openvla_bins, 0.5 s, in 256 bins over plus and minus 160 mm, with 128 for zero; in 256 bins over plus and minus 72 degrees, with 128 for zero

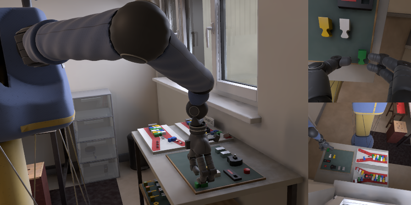R 170 278 997, 8 97 22, 26 19 -95, 39, tips 0 -32 159, 15 30 160, -15 30 160. Camera 537, -7 -97 -21

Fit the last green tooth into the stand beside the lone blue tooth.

129 130 122 128 128 128 66 128 128 128 128 128 128 128 128 128
